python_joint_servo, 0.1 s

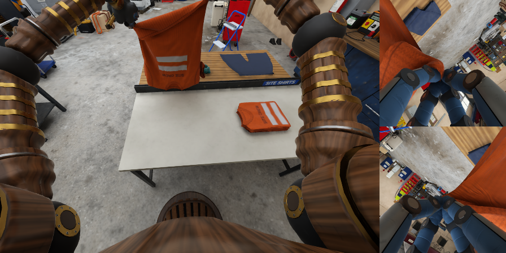R joints 27 102 -72 62 59 -64 -52, 1062 -199 681, 84 1 -54, -2 100 0, 0, tips 0 -10 179, 7 0 183, -1 10 181, -12 2 181. L joints 34 97 -77 71 55 -60 -46, 1057 248 593, 84 1 -54, -2 100 0, 3, tips 0 10 180, 14 -2 181, -1 -13 183, -6 -1 182. Torso joints 423. Base. Head -5 55. Camera 113 -6 836, 57 -5 -82, -9 -100 0
right.servo_j([0.473, 1.782, -1.254, 1.084, 1.025, -1.121, -0.912])
right.gripper.move(0.000)
right.move_thumb(0.000, -0.010, 0.179)
right.move_index(0.007, 0.000, 0.183)
right.move_middle(-0.001, 0.010, 0.181)
right.move_ring(-0.012, 0.002, 0.181)
left.servo_j([0.594, 1.695, -1.340, 1.233, 0.958, -1.047, -0.797])
left.gripper.move(0.003)
left.move_thumb(0.000, 0.010, 0.180)
left.move_index(0.014, -0.002, 0.181)
left.move_middle(-0.001, -0.013, 0.183)
left.move_ring(-0.006, -0.001, 0.182)
torso.move(0.423)
base.move(0.000, 0.000, 0.000)
head.move(-0.087, 0.958)

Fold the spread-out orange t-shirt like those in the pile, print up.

right.servo_j([0.507, 1.754, -1.253, 1.160, 1.028, -1.163, -0.882])
right.move_thumb(0.000, 0.022, 0.155)
right.move_index(-0.043, 0.000, 0.141)
right.move_middle(0.000, -0.036, 0.141)
right.move_ring(0.036, 0.000, 0.141)
left.servo_j([0.620, 1.671, -1.346, 1.292, 0.960, -1.085, -0.782])
left.gripper.move(0.000)
left.move_thumb(0.000, -0.024, 0.155)
left.move_index(-0.033, 0.000, 0.143)
left.move_middle(0.000, 0.038, 0.139)
left.move_ring(0.044, 0.000, 0.141)
head.move(-0.089, 0.959)
